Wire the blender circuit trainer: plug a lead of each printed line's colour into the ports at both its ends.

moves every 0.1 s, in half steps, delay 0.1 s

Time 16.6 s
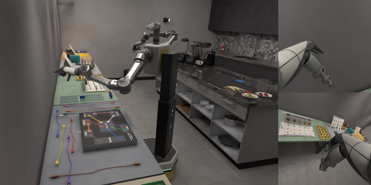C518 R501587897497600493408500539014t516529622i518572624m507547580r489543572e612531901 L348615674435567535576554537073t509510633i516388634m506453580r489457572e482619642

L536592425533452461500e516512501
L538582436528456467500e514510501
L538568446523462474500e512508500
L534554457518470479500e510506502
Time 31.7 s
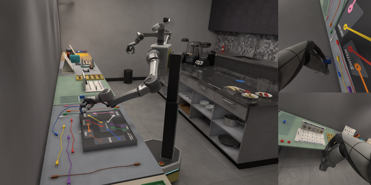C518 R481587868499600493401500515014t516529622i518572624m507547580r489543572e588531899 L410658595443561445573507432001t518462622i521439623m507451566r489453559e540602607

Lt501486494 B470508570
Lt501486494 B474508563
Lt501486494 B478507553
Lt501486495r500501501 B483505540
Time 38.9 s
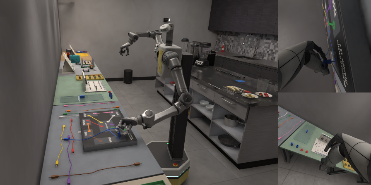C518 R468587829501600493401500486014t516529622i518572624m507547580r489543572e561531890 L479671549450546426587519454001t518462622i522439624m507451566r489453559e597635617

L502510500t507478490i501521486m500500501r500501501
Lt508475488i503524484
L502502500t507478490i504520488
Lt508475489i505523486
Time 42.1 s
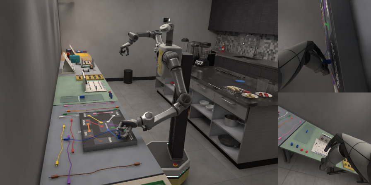C518 R468587829501600493401500486014t516529622i518572624m507547580r489543572e561531890 L478675548451546426587519454001t518463622i519439623m507451568r489454560e596637618

Lt500501500i500499500
L502500500
Lt499504500i500496500
Lt499509500i499490499m500501505r500502505
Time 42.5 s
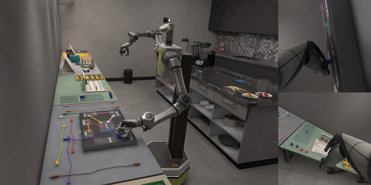C518 R468587829501600493401500486014t516529622i518572624m507547580r489543572e561531890 L479675549451546426587519454004t517465622i519437624m507451568r489454560e596637618

Lt498510500i498488499m500501506r500503507
Lt499506500i499492500m500500506r500502508
Lt500501500m500500507r500501506
Lm500500506r500500504
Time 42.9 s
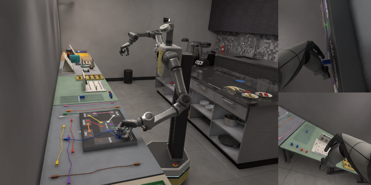C518 R468587829501600493401500486014t516529622i518572624m507547580r489543572e561531890 L479675548451546426587519454019t516474622i517425623m507452574r489456568e596637618

Lm500501505
hold
Lr500500501
L502500500
L507494507
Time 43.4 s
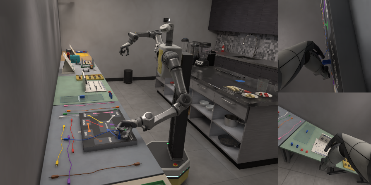C518 R468587829501600493401500486014t516529622i518572624m507547580r489543572e561531890 L479675548451546426587519454017t516473622i518425623m507453580r489457571e596637618

L518480524
L529458540502498498500
L535434551507492495500
L528414548518486491500
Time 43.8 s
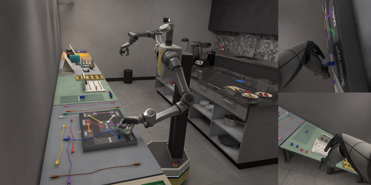C518 R468587829501600493401500486014t516529622i518572624m507547580r489543572e561531890 L483669554452547426588519456017t516473622i518425623m507453580r489457571e602635618

L510400534531476485500
L483408525540468483500
L454434530546464482500
L435456535548464484500
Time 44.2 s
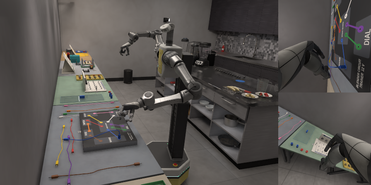C518 R468587829501600493401500486014t516529622i518572624m507547580r489543572e561532890 L482651563475572435597517481017t516473622i518425623m507453580r489457571e604604598

L428472536549464488500
L427484534550462493500
L429488534549462497500
L431490532548462503500
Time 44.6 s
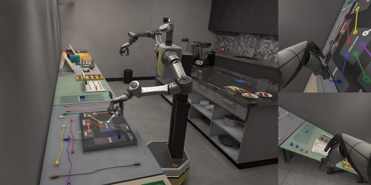C518 R468587829501600493401500486014t516529622i518572624m507547580r489543572e561531890 L468648570493590457599513510017t516473622i518425623m507453580r489457571e587597592

L433492533550462507500
L433494533549462511500
L435494531546460514500
L435496533545460518500
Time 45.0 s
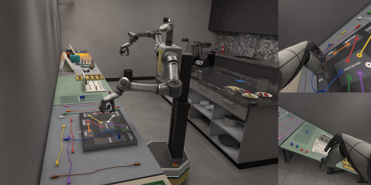C518 R468587829501600493401500486014t516529622i518572624m507547580r489543572e561531890 L454648578496599491591508541017t516473622i518425623m507453580r489457571e570604593

L435498535543460522500
L432498537540460526500
L432500539539458529500
L430500540537458533500
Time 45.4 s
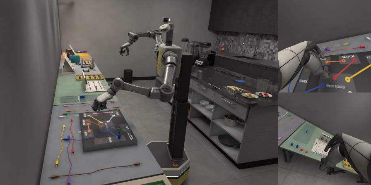C518 R468587829501600493401500486014t516529622i518572624m507547580r489543572e561531890 L438647587478596519573504568017t516473622i518425623m507453580r489457571e557616600

L429500544530460534500
L436500539525466531500
L452500532518474524500
L472500519509482516500
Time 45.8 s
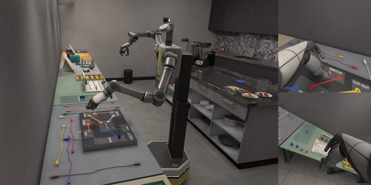C518 R468587830501600493401500486014t516529622i518572624m507547580r489543572e561531890 L423647595451582529551500586017t516473622i518425623m507453580r489457571e547630613

L490498508503492509500
hold
hold
L502498498500500500500
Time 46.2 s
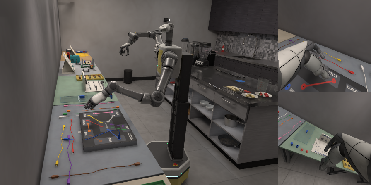C518 R468587830501600493401500486014t516529622i518572624m507547580r489543572e561531890 L420647597445579529547500589017t516473622i518425623m507453580r489457571e544635619

B502500502
B510501509
B522503520
B534505530
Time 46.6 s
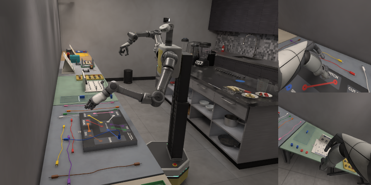C518 R465587828501600493401499484014t516529622i518572624m507547580r489543572e558531890 L421646594445579527545500589017t516473622i518425623m507453580r489457571e543635618

B542507538
B549508543
B551509546
B550509545
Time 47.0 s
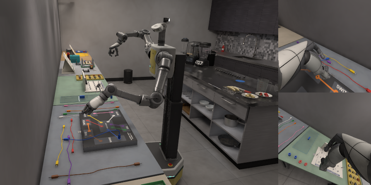C518 R432588805502600493404500471014t516529622i518572624m507547580r489543572e516531879 L419647568442579520533500594017t516473622i518425623m507453580r489457571e539634607

B545508542
B538506535
B529504526
B518502516
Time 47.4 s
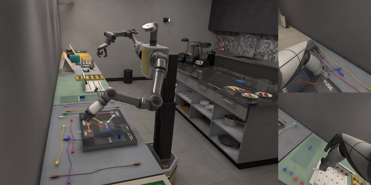C518 R411587783503600494408500461014t516529622i518572624m507547580r489543572e487531866 L423647546440579514523500597017t516473622i518425623m507453580r489457571e538635599

hold
hold
hold
hold
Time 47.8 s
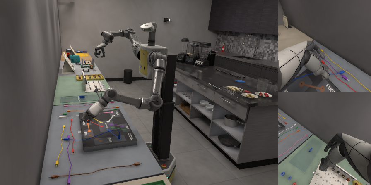C518 R410587782503600494408500460014t516529622i518572624m507547580r489543572e484531865 L424647545440579513522500598017t516473622i518425623m507453580r489457571e538635598

hold
hold
hold
hold
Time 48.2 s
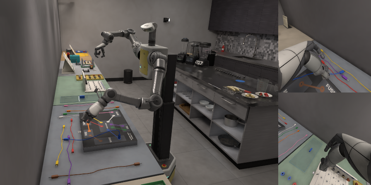C518 R408588782503600493408500460014t516529622i518572624m507547580r489543572e483531865 L423647545440579513522500598017t516473622i518425623m507453580r489457571e537634598

hold
hold
L485512505i500501500
L466530508498498498500t500499500
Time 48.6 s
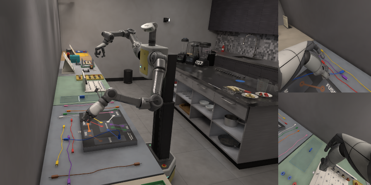C518 R409587782503600493408500460014t516529622i518572624m507547580r489543572e483531865 L424647545440579513522500598017t516473622i518425623m507453580r489457571e537634598

L447548515499496494500t501492499i501508498m500500498r500500498
L434562518499496494500t500498500i500502500m500500501r500501500
L429576520497496491500t500494499i500506498m500500499r500500499
L429584520497494491500t499503501i499498501m500500501r500500501
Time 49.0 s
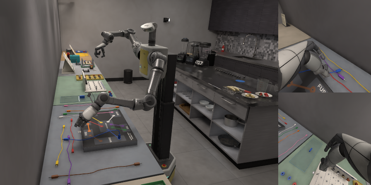C518 R409587782503600493408500460014t516529622i518572624m507547580r489543572e483531865 L409661548444582511519500598011t517468621i518430623m507453580r489457571e523637605

L438588519497494491500
L450586515497494493500
L470566509e453496524
L487542506
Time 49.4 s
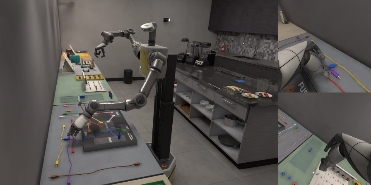C518 R409587782503600493408500460014t516529622i518572624m507547580r489543572e483531865 L399677551448585509516500599013t516471622i518428623m507453580r489457571e511637611

L498524502
L500516500500500500500
L500508500
hold
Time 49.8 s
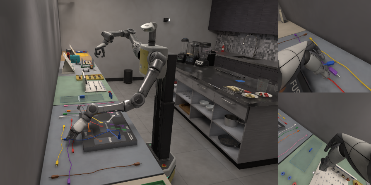C518 R409587782503600493408500460014t516529622i518572624m507547580r489543572e483531865 L398683551448585508516500599014t516471622i518428623m507453580r489457571e507637613

hold
hold
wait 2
L502498498
L503500496
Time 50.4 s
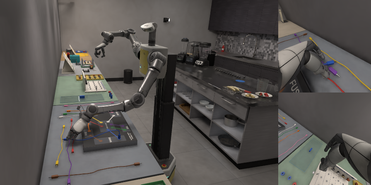C518 R409587782503600493408500460014t516529622i518572624m507547580r489543572e483531865 L397683551448585508516500599014t516471622i518428623m507453580r489457571e507637613

hold
hold
hold
L507500495498500498500t500499500
L508504491499500496500t501494499i501505499r500500499
